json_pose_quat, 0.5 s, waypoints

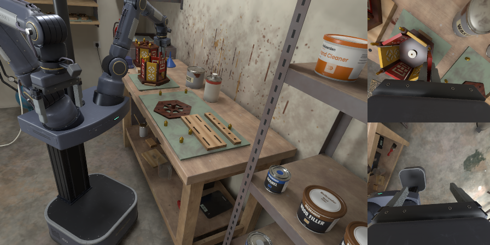R 330 -330 1187, 0 0 -100, 0 -100 0, 110. L 66 670 1094, 2 14 -99, 99 -14 0, 7. Base. Camera 897 -729 1546, -35 79 -51, 89 45 10
{"right": {"position": [0.330, -0.330, 1.187], "rotation": [0.000, -1.000, 0.001, 0.001], "gripper": 0.110}, "left": {"position": [0.066, 0.670, 1.094], "rotation": [0.044, -0.755, -0.653, -0.053], "gripper": 0.007}, "base": [0.000, 0.000, 0.000]}

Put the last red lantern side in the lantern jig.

{"left": {"position": [0.066, 0.670, 1.043], "rotation": [0.045, -0.754, -0.653, -0.054], "gripper": 0.000}}
